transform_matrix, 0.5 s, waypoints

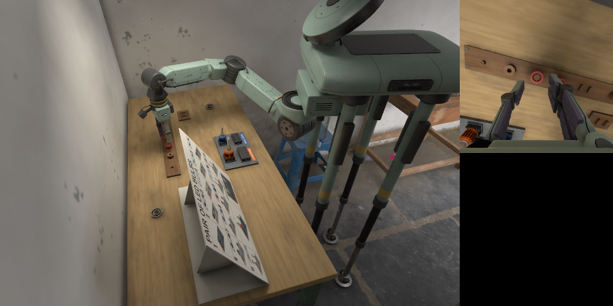R 747 -24 956, -1 0 -100, 51 -86 -1, 45. Base. Camera 456 909 1657, 3 -76 -65, -100 -1 -3
matrix: 0.861 0.508 -0.009 0.747 0.508 -0.861 0.003 -0.024 -0.006 -0.007 -1.000 0.956; gripper: 0.045
base: 0.000 0.000 0.000

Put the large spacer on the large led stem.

matrix: 0.862 0.508 0.001 0.748 0.508 -0.862 0.002 -0.024 0.002 -0.001 -1.000 0.915
